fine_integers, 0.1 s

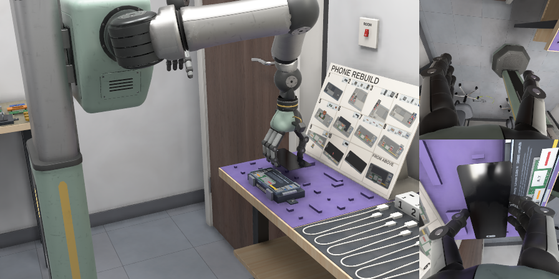R 522 -106 59, -1 1 -100, -100 1 1, 72, tips 0 -46 145, 23 43 147, 0 43 147, -23 43 147. L 379 349 254, 0 0 -100, 0 -100 0, 126, tips 0 76 145, 23 -74 147, 0 -74 147, -23 -74 147. Base. Camera -225 -1324 632, 36 87 -34, 92 -40 -4
52189,-10638,5941,22113,-22272,-169,7172,0,-4630,14509,2303,4322,14663,0,4313,14667,-2303,4317,14662,37938,34937,25436,31406,12,-42,12610,0,7574,14486,2303,-7403,14656,0,-7403,14656,-2303,-7403,14656,0,0,0

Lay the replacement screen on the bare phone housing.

49257,-12922,5839,22080,-22245,-220,5700,0,-4090,14500,2303,3980,14656,0,3967,14659,-2303,4056,14656,37915,34912,25456,31425,14,-36,12610,0,7574,14486,2303,-7403,14656,0,-7403,14656,-2303,-7403,14656,0,14,1
